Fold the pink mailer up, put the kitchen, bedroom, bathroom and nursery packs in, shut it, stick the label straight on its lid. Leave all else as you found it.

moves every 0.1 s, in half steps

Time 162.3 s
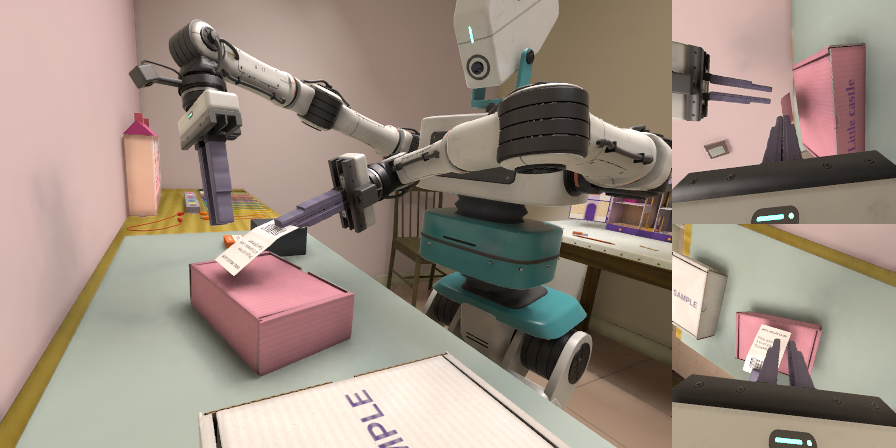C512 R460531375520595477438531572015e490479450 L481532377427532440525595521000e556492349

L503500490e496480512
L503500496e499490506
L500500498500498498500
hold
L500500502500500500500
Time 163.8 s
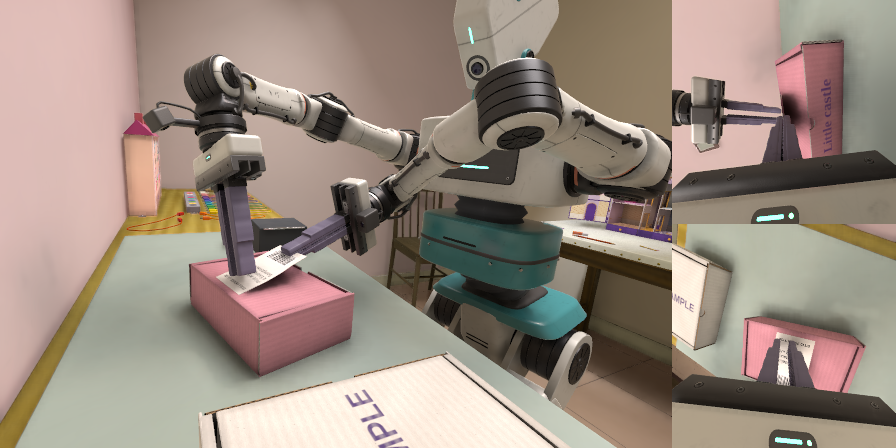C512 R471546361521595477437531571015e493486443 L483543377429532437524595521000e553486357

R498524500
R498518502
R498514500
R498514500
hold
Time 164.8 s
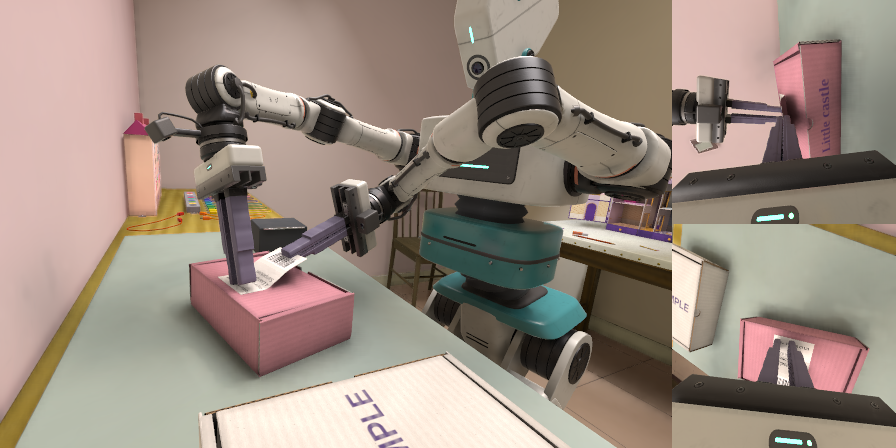C512 R471548361520595476437531571014e492487444 L484543377430533437524595522010e553485357

hold
hold
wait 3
L498502500
hold
hold
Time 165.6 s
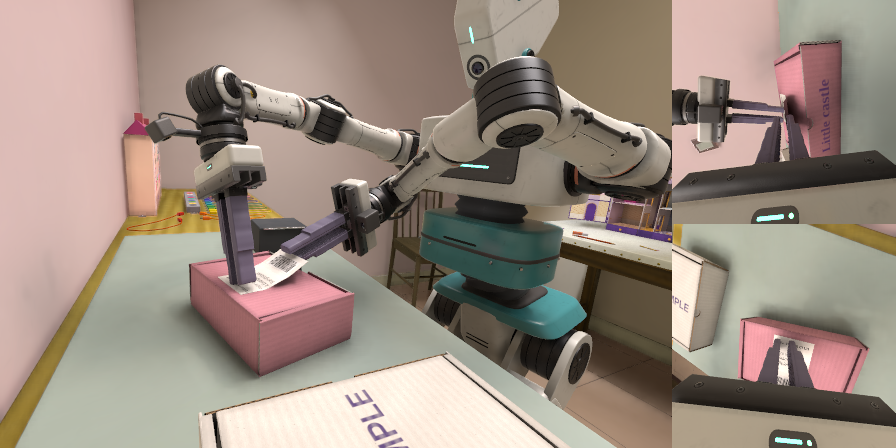C512 R471548361520595476437531571014e492487444 L484543377429532437524595521012e553485357

L500500500e499492506
L504496503e501480510
L511494510e500472516
R500514500 L520494515e499468524
L538488516e502454529
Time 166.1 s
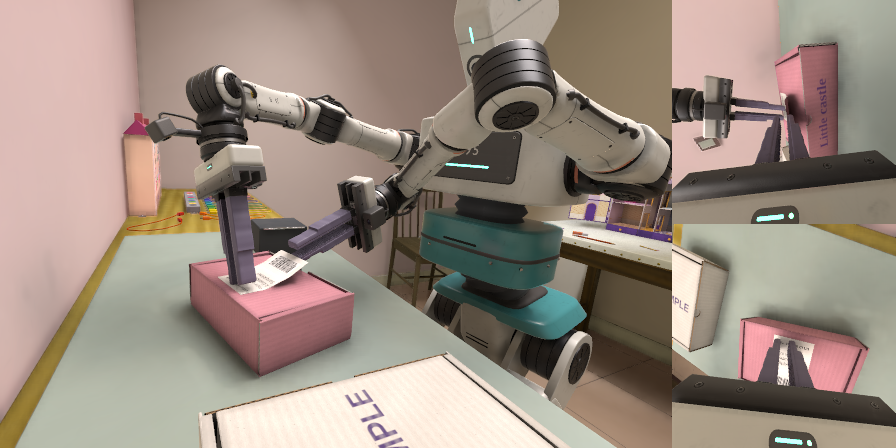C512 R471548361520595476437531571014e492487444 L487541380429532437524595521012e553480361

L555482510e510444526
L573470498e522432517
L582464492e532422517
L570468490e534428519
L548478491e527446520
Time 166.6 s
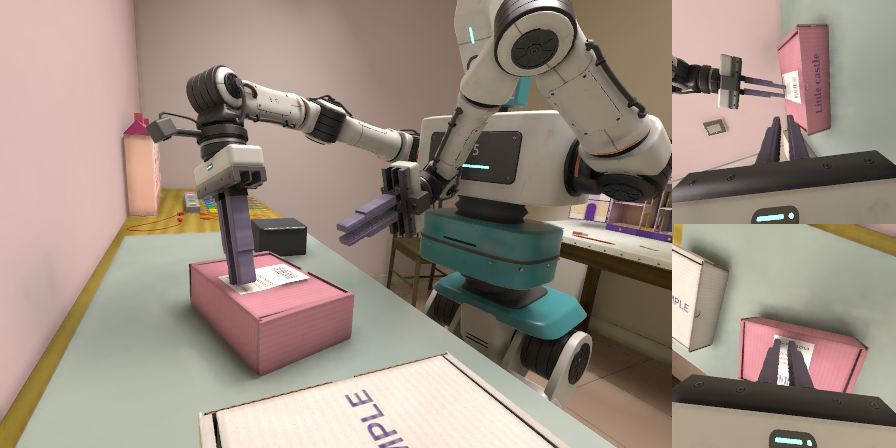C512 R471548361520595476437531571014e492487444 L506533379429532437524595521012e559462366

L521490493e514472512
L505498497
hold
hold
R502500502
R507490505
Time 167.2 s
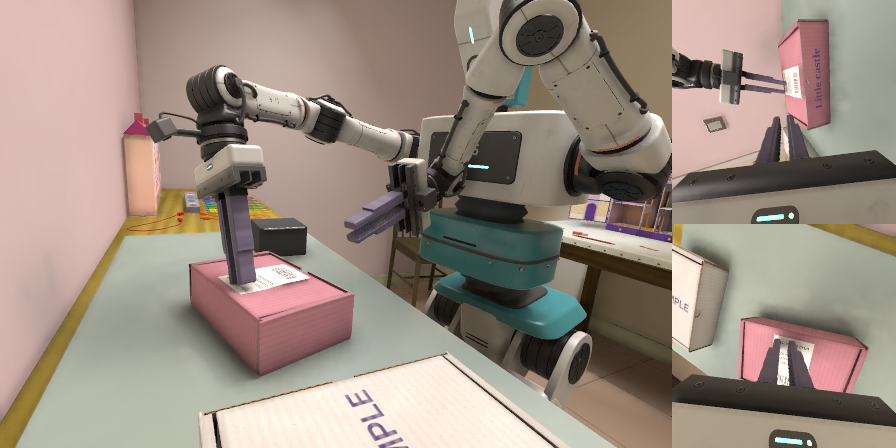C512 R471548362520595477437531571015e492486444 L508532379429532437524595522012e561458368

R518490515 L500500500
R525498522
R518514517
R507522507
R504504503
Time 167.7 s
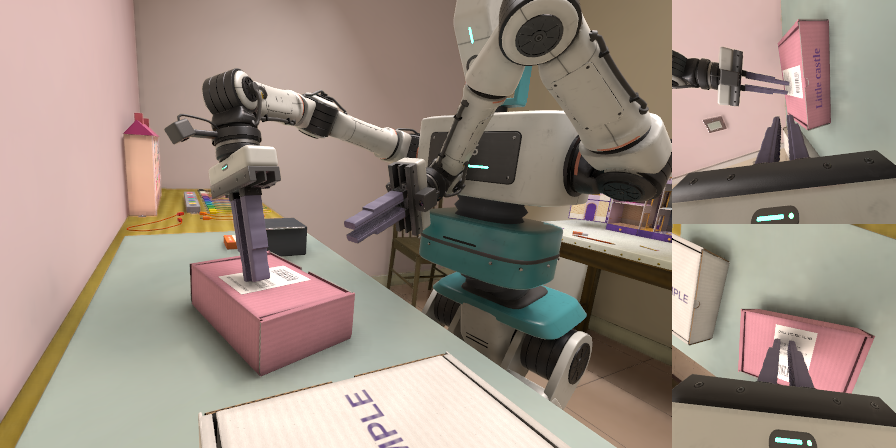C512 R475548365520595476437531571015e488483452 L508532379429532437524595522012e561458368

R507490507
R516490514
R525498522
R518514517
R507522507
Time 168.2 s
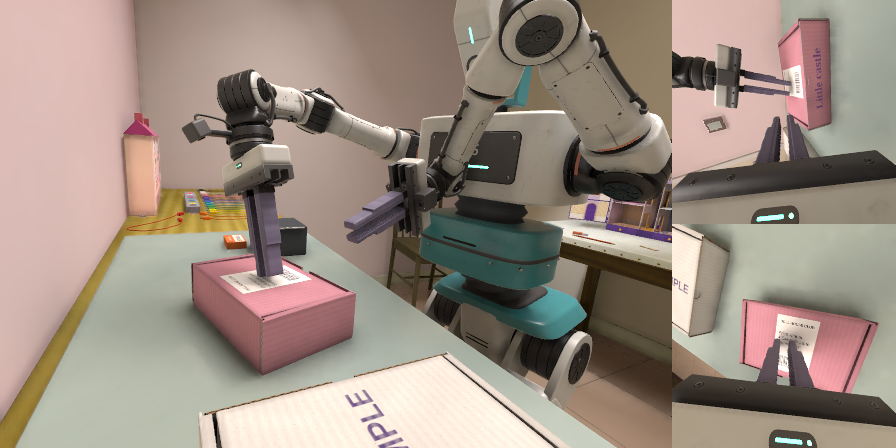C512 R479548369520595476437531571015e486481457 L508532379429532437524595521012e561458368

R504502503
R507488505
R518488515
R525498522
R518514517
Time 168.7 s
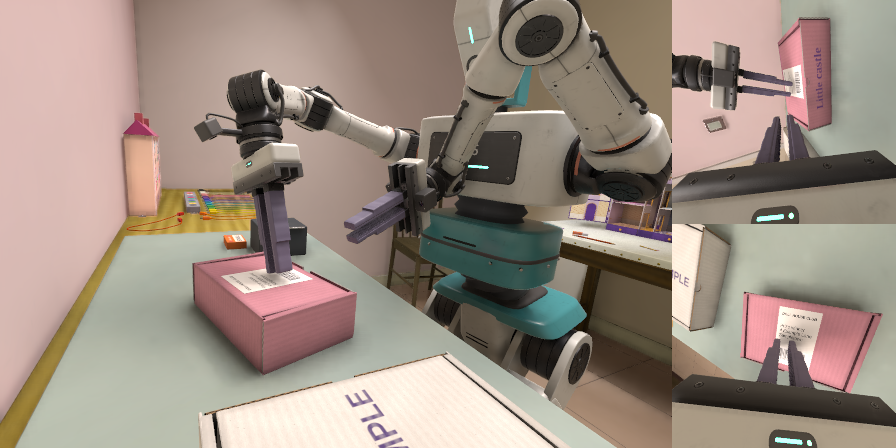C512 R483547372520595477437531571015e484479461 L508532379429532437524595522012e561458368

R505522507
R504504503
R507486507
R518488515e500480516
R525498522
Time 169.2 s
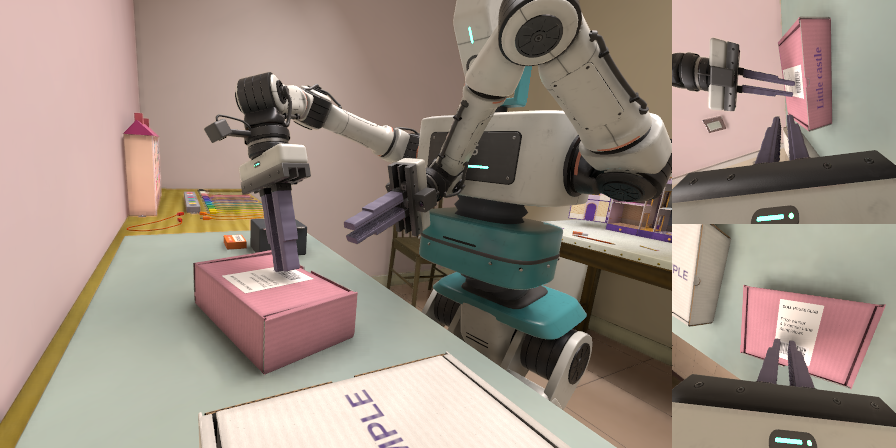C512 R485547374521595477437531571015e484477464 L508532379430532437524595522012e561458368

R518514517
R505524507
R502518500
hold
hold
